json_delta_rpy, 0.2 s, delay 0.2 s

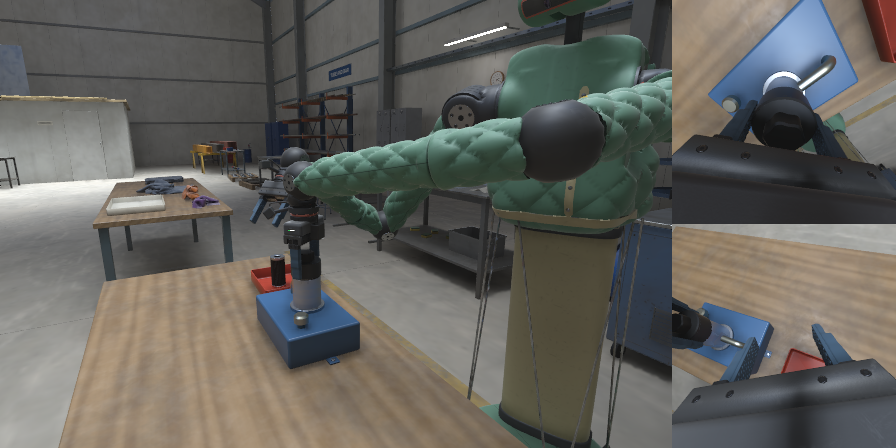R 547 -634 243, 67 7 -74, 10 -99 0, 75. L 613 -413 167, 0 0 -100, -97 -25 0, 72. Camera 1231 201 476, -75 -63 -23, -64 77 -2

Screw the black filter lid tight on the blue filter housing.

{"right": {"position": {"x": 0.0, "y": -0.4, "z": -0.2}}, "left": {"position": {"x": 0.0, "y": 0.1, "z": 0.0}, "rotation": {"roll": -0.5, "pitch": 0.1, "yaw": -0.3}, "grip": 0.78}}
